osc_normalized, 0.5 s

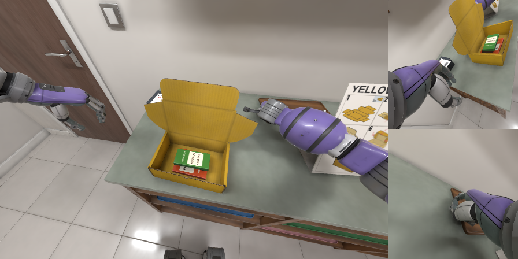R 622 -327 857, 21 -13 -97, 83 -50 25, 0, tips 33 78 94, 29 110 122, 5 41 64, -10 38 59. L 434 320 1023, 0 0 -100, -64 76 0, 39, tips 15 -20 124, 21 -74 125, 4 -74 125, -13 -75 122. Base. Head 0 50. Camera 161 0 1316, 64 0 -77, 0 -100 0

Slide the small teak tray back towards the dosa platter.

[0.037, -0.276, 0.011, 0.007, 0.015, -0.434, 1.00, 0.000, 0.000, 0.000, 0.004, 0.009, -0.005, 0.000, 0.000, 0.000, 0.000, 0.000, 0.000, 0.000, 0.000, 0.000, 0.000, 0.000, 0.000, 0.18, 0.000, 0.000, 0.000, 0.000, 0.000, 0.000, 0.000, 0.000, 0.000, 0.000, 0.000, 0.000, 0.000, 0.000, 0.000, 0.000, 0.000]
